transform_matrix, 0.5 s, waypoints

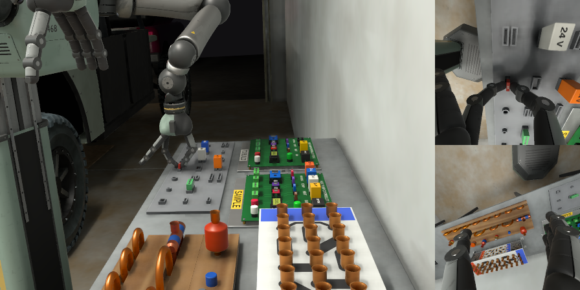R 404 -359 374, 0 0 -100, 0 100 0, 126, tips 0 -75 145, 23 74 147, 0 74 147, -23 74 147. L 316 182 33, 0 0 -100, 97 25 0, 4, tips 0 13 145, 23 -102 130, 0 -9 147, -23 -102 130. Base. Camera 928 -999 448, -37 89 -27, 93 37 -6
right matrix: -1.000 0.000 -0.002 0.404 0.000 1.000 -0.001 -0.359 0.002 -0.001 -1.000 0.374; gripper: 0.126; thumb: 0.000 -0.075 0.145; index: 0.023 0.074 0.147; middle: 0.000 0.074 0.147; ring: -0.023 0.074 0.147
left matrix: -0.249 0.969 -0.004 0.316 0.969 0.249 0.000 0.182 0.001 -0.004 -1.000 0.033; gripper: 0.004; thumb: 0.000 0.013 0.145; index: 0.023 -0.102 0.130; middle: 0.000 -0.009 0.147; ring: -0.023 -0.102 0.130
base: 0.000 0.000 0.000

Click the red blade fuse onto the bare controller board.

right matrix: -1.000 0.000 -0.003 0.404 0.000 1.000 -0.001 -0.359 0.003 -0.001 -1.000 0.374
left matrix: -0.249 0.968 -0.003 0.317 0.968 0.249 0.000 0.184 0.001 -0.003 -1.000 0.051; gripper: 0.000; thumb: 0.000 -0.008 0.133; index: 0.023 -0.095 0.136; middle: 0.000 0.025 0.125; ring: -0.023 -0.094 0.137
